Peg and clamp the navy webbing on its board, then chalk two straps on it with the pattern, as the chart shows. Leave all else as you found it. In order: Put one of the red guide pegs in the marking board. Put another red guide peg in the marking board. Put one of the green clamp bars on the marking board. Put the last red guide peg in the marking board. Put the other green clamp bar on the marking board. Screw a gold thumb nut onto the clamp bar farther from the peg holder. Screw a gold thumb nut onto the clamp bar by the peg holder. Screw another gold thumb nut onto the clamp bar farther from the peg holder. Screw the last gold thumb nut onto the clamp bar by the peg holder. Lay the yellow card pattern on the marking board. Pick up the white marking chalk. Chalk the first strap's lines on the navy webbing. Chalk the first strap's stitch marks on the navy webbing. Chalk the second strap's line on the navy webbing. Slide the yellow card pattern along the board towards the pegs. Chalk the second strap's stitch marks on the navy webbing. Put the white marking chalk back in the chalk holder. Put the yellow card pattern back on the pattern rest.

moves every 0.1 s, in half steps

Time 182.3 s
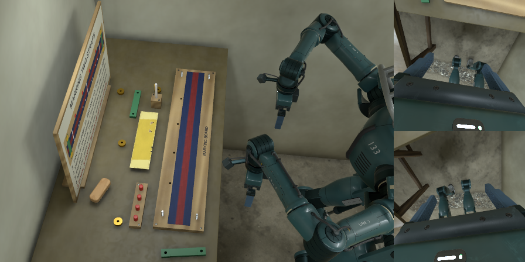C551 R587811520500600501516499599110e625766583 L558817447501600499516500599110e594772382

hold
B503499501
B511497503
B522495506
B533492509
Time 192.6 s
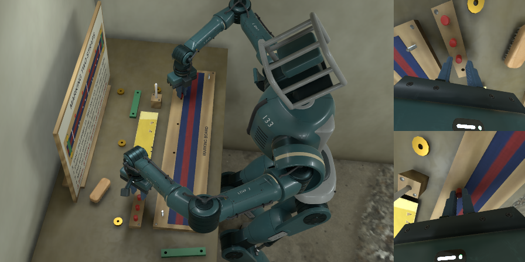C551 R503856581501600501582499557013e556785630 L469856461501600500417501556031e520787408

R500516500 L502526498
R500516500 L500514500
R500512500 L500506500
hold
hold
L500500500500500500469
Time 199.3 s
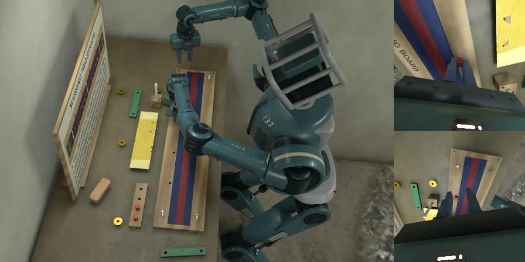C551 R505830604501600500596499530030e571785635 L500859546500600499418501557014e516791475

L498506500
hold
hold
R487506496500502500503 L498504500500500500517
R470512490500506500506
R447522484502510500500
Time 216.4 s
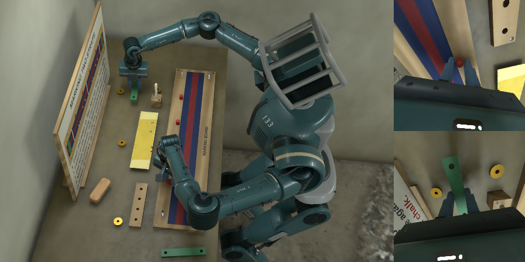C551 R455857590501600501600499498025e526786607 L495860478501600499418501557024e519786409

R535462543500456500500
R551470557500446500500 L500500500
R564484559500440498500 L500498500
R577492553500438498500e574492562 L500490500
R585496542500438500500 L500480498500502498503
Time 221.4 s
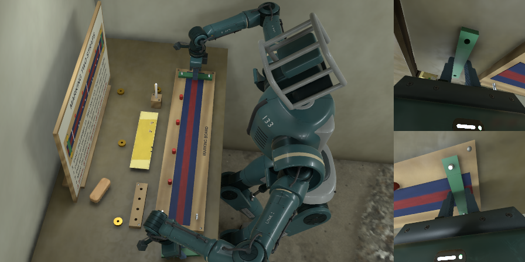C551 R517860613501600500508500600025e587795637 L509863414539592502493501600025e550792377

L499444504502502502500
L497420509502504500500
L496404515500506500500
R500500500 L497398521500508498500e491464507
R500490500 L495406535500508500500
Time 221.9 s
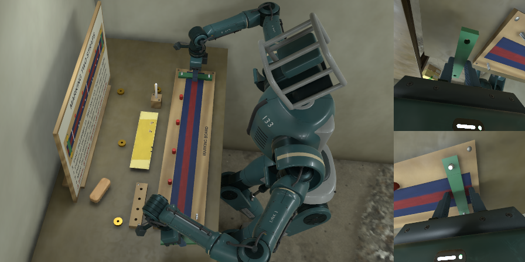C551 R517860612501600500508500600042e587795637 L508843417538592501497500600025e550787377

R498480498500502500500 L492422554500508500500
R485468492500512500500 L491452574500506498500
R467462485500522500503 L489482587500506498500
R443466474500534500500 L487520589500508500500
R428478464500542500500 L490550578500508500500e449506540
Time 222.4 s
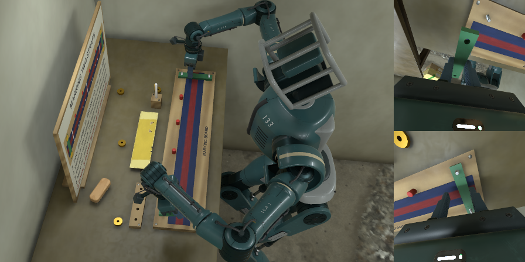C551 R511852610501600500522499597045e580792637 L506833435538592498504501600025e539782385

R414490456500548500500 L493572558500506500500e460516532
R408498453500550500500e397464471 L496576537502504500500e473524522
R406502454500552500500e397466463 L497562519
R409502457500552500500 L497540509500502502500
R424512463500544500500 L498518502
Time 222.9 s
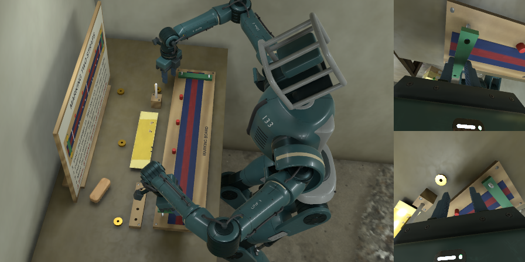C551 R487852599502600501563498578045e554784629 L504849444538592497508501600025e532787391

R439520471500536502500 L500506502
R465524483500522502500
R482520491500512502500
R495512497
hold
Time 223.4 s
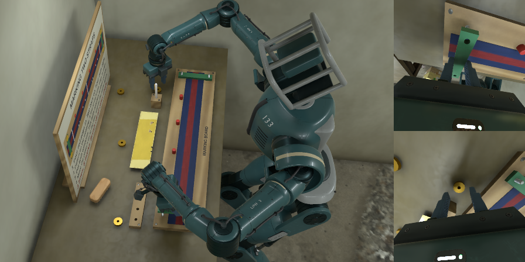C551 R478856594501600501576499565045e544785623 L504850445538592496508501600025e532787391

R500500502
hold
R500502500
R500508500 L500500500
R500518502 L500502500
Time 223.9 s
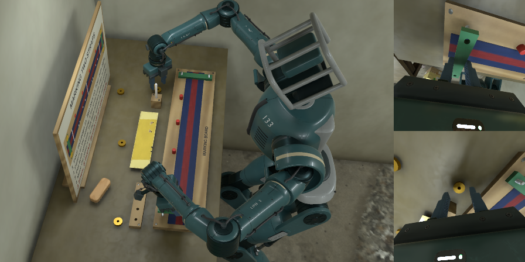C551 R478857594501600501576499565045e544785623 L504850445538592496508501600025e532787391

R498532502 L500506500
R498540502 L500510500
R498534500 L500512500
R500524500 L500514500
L500518500
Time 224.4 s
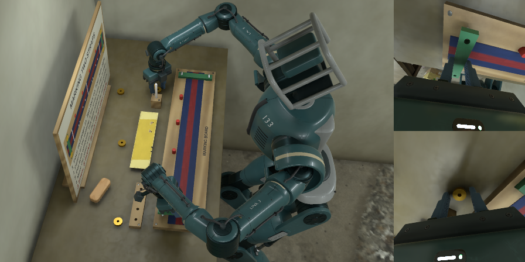C551 R478864595501600501576499565045e543788623 L504852445538592496508501600025e532788391

L500520500
R500500500 L500520500
L500518498
L500516500
L500512500
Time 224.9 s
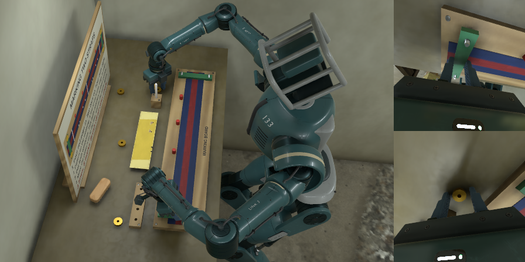C551 R478865595501600501576499565045e543788623 L504858444538592496508501600025e531790391

L500506500
hold
hold
R500500500500500500460
R500500500500500500460
R500500500500500500460
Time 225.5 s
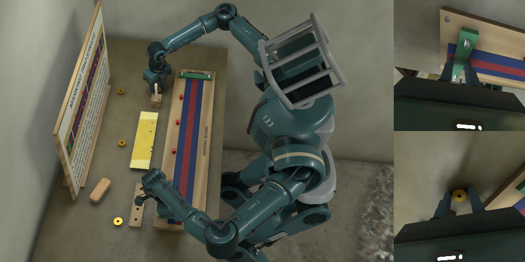C551 R478865595501600501576499565034e543788623 L504859444538592496508501600025e531791391

R500500500500500500466
hold
hold
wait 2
R500488502500498500500 L500500500502500500517
R503474508500494500500
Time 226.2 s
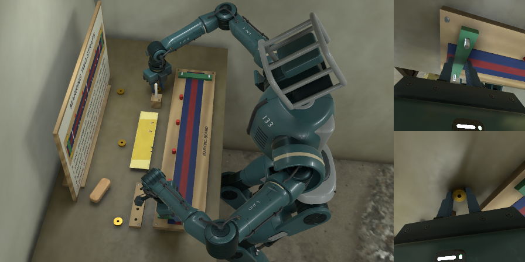C551 R478865595501600501576499565029e543788623 L504858444538592497508500600028e531791391

R507452519500482500500
R511438533500470500500e529476516
R520440554500460498500
R531456570500452498500 L500498500
R551476569500450500500 L498490500
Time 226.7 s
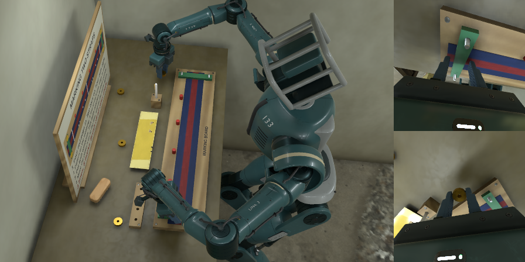C551 R484851607501600501551499586029e552784628 L504858444538592497508500600042e532791391

R569490556500450500500 L494478501498498500500
R580498536500452500500 L478466499499492504500
R580502518500460500500 L457462496498486510503
R560506507500472500500 L426472493496478517500e492478511
R535508503500484498500 L403486490497472521500
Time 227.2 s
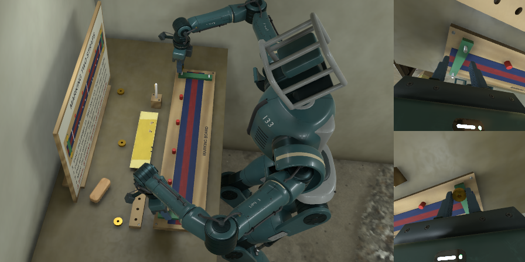C551 R502851614500600500518500598029e572789635 L493851444530595499495502600045e530787393

R512506502 L387496489496468525500
L385502489496468525500
R500500500500500500500 L381504488496466525500
L385506487496468525500e468500543
L399514489495472523500
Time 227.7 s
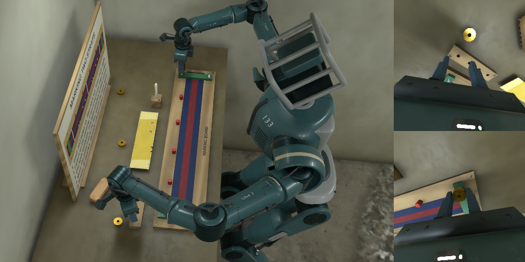C551 R503852614501600500517499599029e573790636 L466851441511599502469502595045e523787402

L418522490495476519500
L448528494496484513500
L473522498497492507500
L492514499
hold
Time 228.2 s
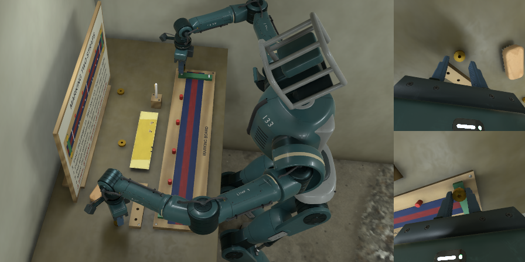C551 R503852614501600500517499599029e573790636 L453856440502600499457501590045e519790408

L500502498500500502500
hold
hold
R500502500 L500508500
R500506500 L500518500
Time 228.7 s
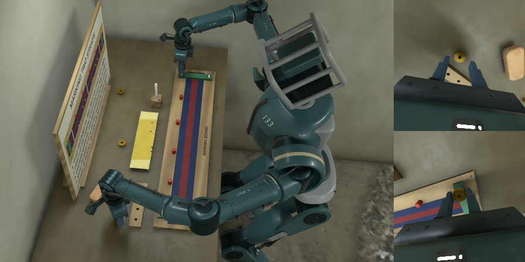C551 R503852614501600500517500599029e573790636 L453857439501600499457501590045e520790408

R500510500 L498532500
R500512500 L498540500
R500512500 L500536500
R500514500 L500524500
R500514500
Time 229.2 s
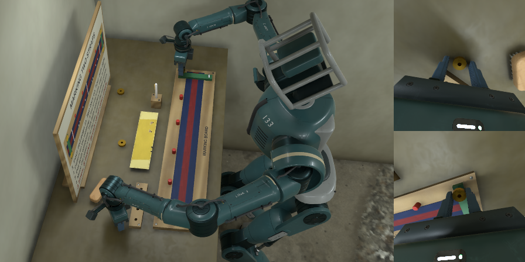C551 R503855614501600500517499599029e573790636 L453865439501600500457501590045e519794409

R500512500
R500506500 L500500500
hold
hold
L500500500500500500460
L500500500500500500460
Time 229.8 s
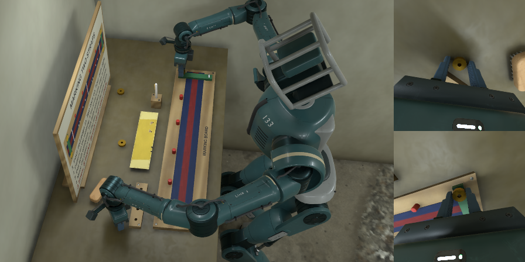C551 R503857614501600500517499599029e572790636 L453865440501600500457501590036e519795409

L500500500500500500460
hold
hold
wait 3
R500500500500544500500 L502488500500496500500
R500500500500586500500 L508474501500490500500
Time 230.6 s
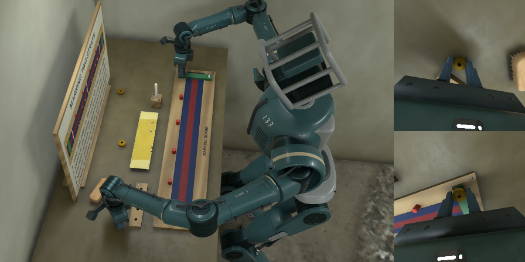C551 R503857614501600500519499598029e572790636 L453865440501600499457501590028e519794409

R500500502500608502500 L521452503500478500500e511468480
R500500500502610500500 L537438506500464500500e518460469
R500500500502610500500 L560440511500450500500e528458457
R500500500500610500500 L581454516500440500500
R500500500500610500500 L598474518500436498500
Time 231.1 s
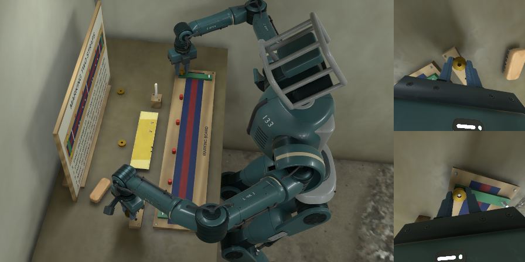C551 R503857614501600500595499532029e573791636 L466852442500600499428501569028e526785399

R500500500502608500500 L604488519502438498500
R500500500500608500500 L600500517502442498500
R500500500500608500500e500494500 L585506515500448500500e535490466
R500500500500610500500 L560508511500464498500
R500500500500604500500 L535508507500480498500
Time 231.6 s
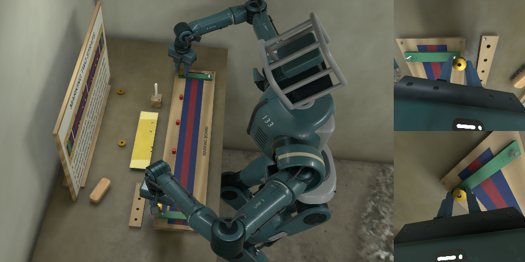C551 R503857614501600500580500439029e573790636 L489851446501600500404501529028e535783389

R500500500500566500500 L514506502
R500500500500526500500 L504502501500496500500
R500500500500504500500
hold
R500500500500508500500
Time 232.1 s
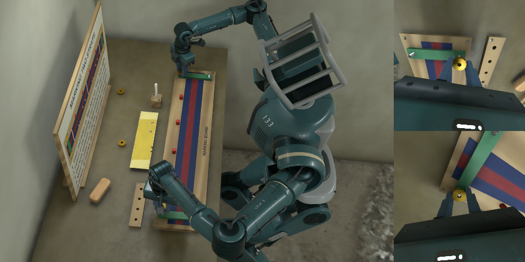C551 R503857614501600501558500419029e573790636 L490852446501600500403502525028e535783388

R500500500500544500500 L498504500
R500500500500584500500 L498508500
R500500500500604498500 L500510500
R500500500500608498500 L500512498
R500500500500608500500 L500514500
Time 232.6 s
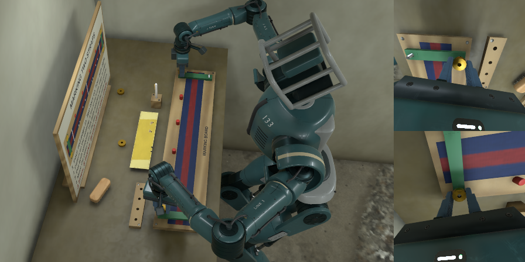C551 R503857614501600500494500400029e573791636 L490853446501600500403502525028e535784388

R500500500500610500500e500496498 L500514500
R500500500500610500500 L500514500
R500500500500604500500 L500512500
R500500500500566498500 L500508500
R500500500500526500500
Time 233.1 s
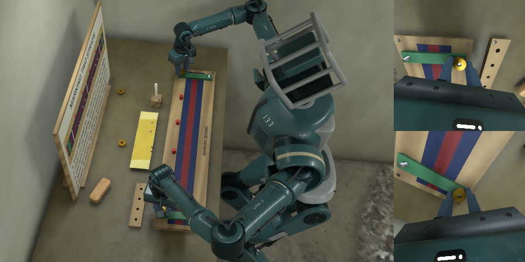C551 R503857614501600500420501440029e573790636 L490856446502600500403502525028e535785389

hold
hold
R500500500500542500500 L500502500500544500500
R500500500500586500500 L500502500500588500500
R500500502500608500500 L498502500502612500500
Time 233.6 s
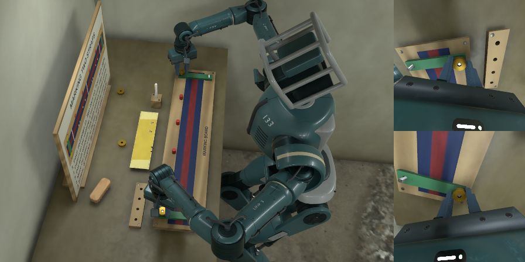C551 R503857614501600500409501458029e573791636 L490856446501600499410502543028e535786388

R500498502500610500500 L498502500502612500500e498500502
R500498502500612500500e500494500 L498502500502614500500e502496502
R500498500500610500500 L498502500500614502500
R500498500500610500500 L498502500502614502500
R500500500500604498510 L498502500502614500500
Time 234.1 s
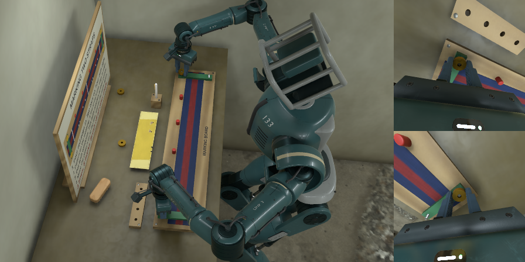C551 R503857614500600500420500560029e573790636 L491857446501600500496501600028e535786388

R500500502500568498509 L498502502502614500500e502500498
R500500500500518500500 L498500502502614500500
R500500500500458500500 L498500502502612500500
R500500500500412500500 L498500502502612500500e500502500
R498500500500390500500 L498500502502614500500
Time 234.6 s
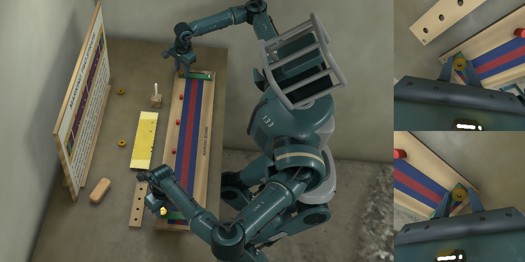C551 R503857614501600500419501559038e573791636 L490857446501600499582499557028e535787388

R498500500500386500500 L498500502502614500500
R500500500500386500500 L498500502502612500500e500500500
R500500500500384500500 L498500502502614500500
R500502500500386502500 L500500502502612500500
R500502500500384500500 L500500502500614500500e500500500
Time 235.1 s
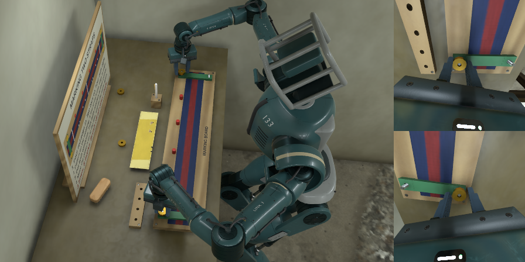C551 R503857614501600501408501462038e573791636 L490857446501600500592499462028e535787388

R500500500500386500500e500496498 L500500502500612500500
R500498500500384500500 L500500502500612500500
R500500500500384500500 L500500502502612500500
R500502500500384500500 L500500502502612500500
R500500500500384500500 L500500502500612500500e498500502
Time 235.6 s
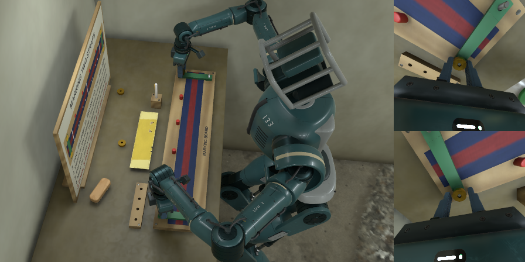C551 R503857614501600501484501401038e573791636 L490857446501600500519499402028e535788388

R500500502500384500500e502498500 L500500502500612500500
R500500502500386500500 L500500502502612500500
R500500500500386500500 L500500502502606500510
R500500500500386500500 L500500502500566500509
R500500500500386500500 L498500500500518500500
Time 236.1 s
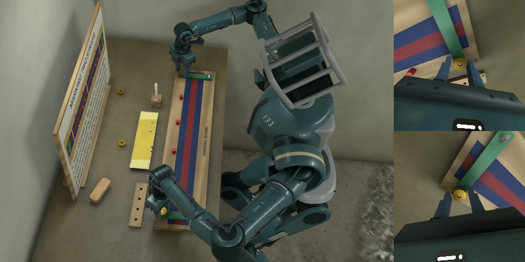C551 R503857614501600501577500436038e573791636 L490857446501600500436500423037e535788388

R500500500500386500500 L500502498500458500500
R500500500500384500500 L500502498500412500500e498498502
R500500500500384500500e500494500 L500500500500390500500e499496504
R500500500500384500500 L500498502500386500500
R500500500500386500500 L500500500500384500500
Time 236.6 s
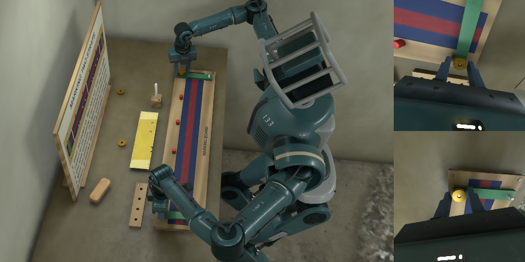C551 R503857614501600501595499532038e573790636 L490857446501600500501500400037e535787388

R500502500500386500500 L500502498500384500500e498498502
R500500500500386500500 L500500500500386500500
R500500500500384500500 L500498500500386500500
R500500500500386500500 L500500500500386500500e502494500
R500500500500392500479e498496498 L500500500500384500500e501492504
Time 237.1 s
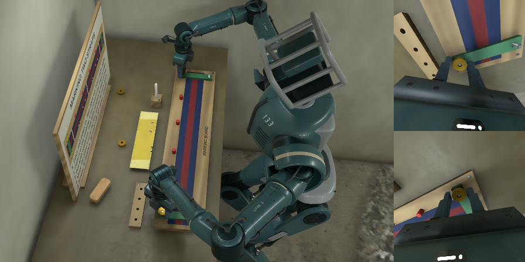C551 R503857614501600500522499598038e573791636 L490857446501600500586499449037e535787388

R500500500500428500500 L500498502500384500500
R498496500500476500500 L500498500500386500500
R500500502502538500500 L500502498500384500500
R500500502500588500500 L500500500500384500500e498496502
R500500502500612500500 L500500500500386500500
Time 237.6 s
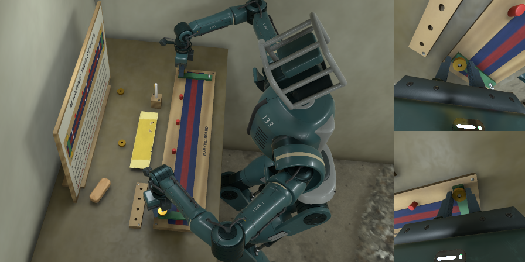C551 R503857614501600500520500598028e573790636 L490857446501600500588499547037e535787388

R500500502500616500500 L500500500500386500500
R500500502500618500500 L500502500500384500500e498498502
R500500502500616500500 L500500500500384500500
R500500502500616500500 L500498502500386500500
R500500502500618500500 L500498500500384500500e500498500
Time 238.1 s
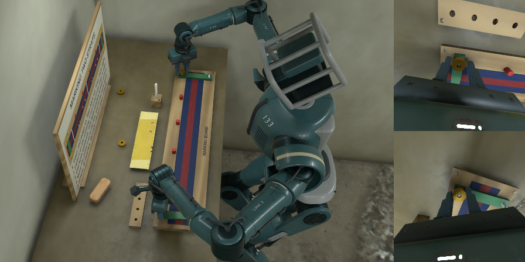C551 R503857614501600501594499534028e573791636 L490857446501600500506500600037e535787388

R500500502500616500500 L500500500500386500500
R500500502500618500500 L500500500500384500500
R500500502500616500500 L500500500500386500500e498496502
R500500502500616500500 L500500500500386500500
R500500502500616500500 L500500500500386500500
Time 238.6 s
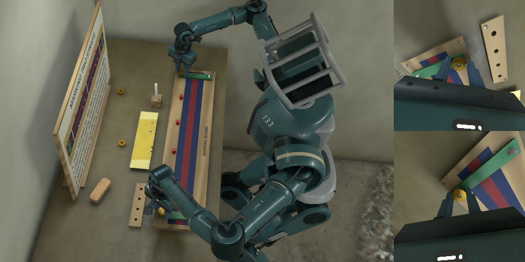C551 R503857614501600501577500437028e573791636 L490857446501600500418501557037e535786389

R500500502500616500500 L500500500500386500500e500500500
R500500502500618500500 L500500500500384500500
R500500502500618500500 L500500502500392500479e498494502
R500500502500616500500 L500500500500428500500
R500500502500608500500 L500500500500470502500
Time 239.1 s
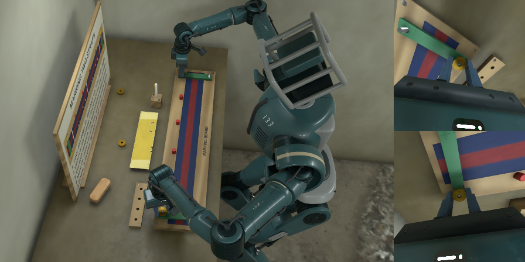C551 R503857614501600501486501401028e573791636 L490857446502600500405502470029e535785389

R500500502500572500500e502494500 L498498500500492502500e502500500
hold
hold
hold
R500500502500546500500 L500500500500546500500
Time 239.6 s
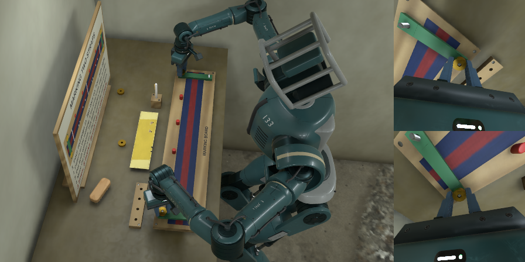C551 R503857614501600501456501410028e572790636 L490857446501600500406501467027e535785388

R500500502498592500500 L500500500500592500500
R500500502498614500500 L500500500500616500500e498500502
R500500502500616500500 L500500500500616500500
R500500502500616500500 L498498500500616500500
R500500502500616500500 L498498500500616500500e500500500
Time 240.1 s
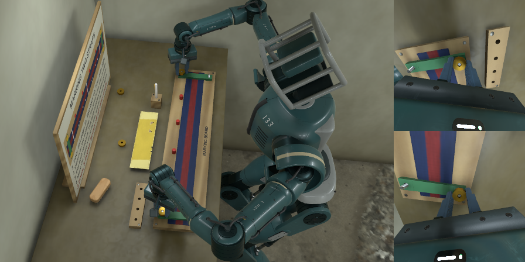C551 R503857614501600500404501470028e573791636 L491857446501600500411501547027e535786388

R500500502500616500500e500494500 L498498500500614500500e500498502
R500500502500616500500 L498498500500614500500
R500498502500616500500 L498498500500616500500
R500500502500610498510 L498498500500618500500e500500500
R500500502500570500509 L498498500500616500500
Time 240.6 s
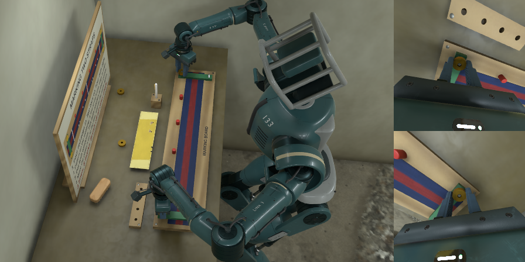C551 R503857614501600500432500573031e573790636 L491857446501600500505500600027e535787388

R500500500502520500500 L498498500500614500500
R500502500502458500500 L498498502502614500500e498498502
R500502498500412500500 L498498502502616500500
R500502500500390500500 L498498502500616500500
R500500500500386500500 L498498502500616500500
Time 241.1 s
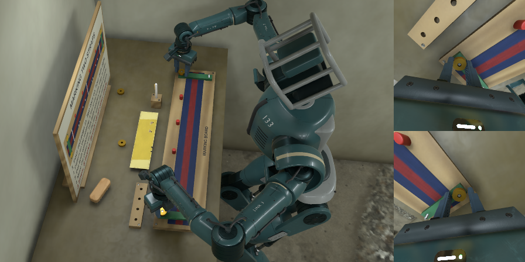C551 R503857614501600501409500542037e573791636 L491857445501600500588499548027e535787388

R500500500500384500500 L498498502502616500500e498498502
R500500500500384500500e498496498 L498498502502616500500
R500500500500384500500 L498498502500616500500
R500500500500386500500 L500498502500616500500
R500502502500384500500 L500498502500618498500
